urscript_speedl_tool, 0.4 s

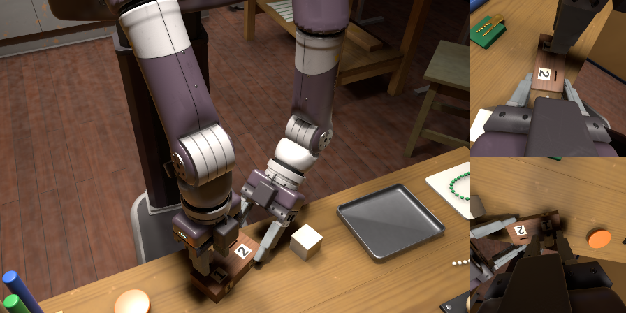R -39 570 369, 0 100 0, -67 0 -75, 35. L 19 611 423, -48 71 -52, -74 -1 67, 60. Camera 637, 0 69 72, 100 0 0

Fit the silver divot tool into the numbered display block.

speedl(in_tool([0.001, 0.002, 0.000, 0.00, 0.00, 0.00]), a=5) # right
rq_move(179) # right
speedl(in_tool([0.000, 0.000, 0.000, 0.00, 0.00, 0.00]), a=5) # left
rq_move(120) # left
